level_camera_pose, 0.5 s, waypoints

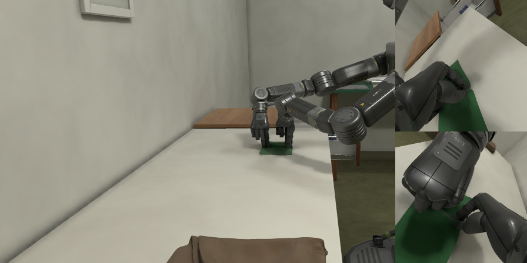R 263 429 1623, 5 100 -2, -22 -1 -98, 0, tips 16 36 126, 25 50 126, 7 51 126, -10 43 56, -22 42 51. L 356 430 1602, -6 100 2, -22 1 -98, 0, tips 15 -36 126, 25 -49 125, 8 -50 127, -10 -43 56, -22 -42 51. Base. Camera 1227, -1 21 98, 100 7 0
R566607656505600498478499402000t500500500i500500500m500500500r500500500l500500500 L589607651494600502478501402000t500500500i500500500m500500500r500500500l500500500 B500500500

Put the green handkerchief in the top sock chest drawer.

R566601656505600498478499403000t500518494i497492497m499492496 L589601651495600502479501402001t502482494i498505498m498508496l501501501
